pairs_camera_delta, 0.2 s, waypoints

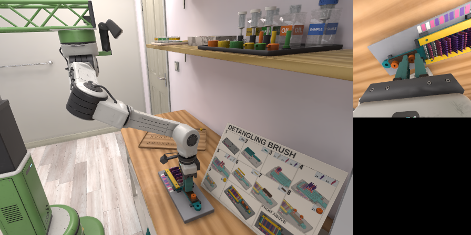R 45 274 801, 4 92 38, -21 -37 91, 18. Base. Camera 620, -4 -92 -38

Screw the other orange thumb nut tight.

position x=+1 y=+0 z=+0 rotation rx=+1.3 ry=+25.0 rz=+10.5 grip=-6 | base forward=-1 left=-1 turn_left=+0.0
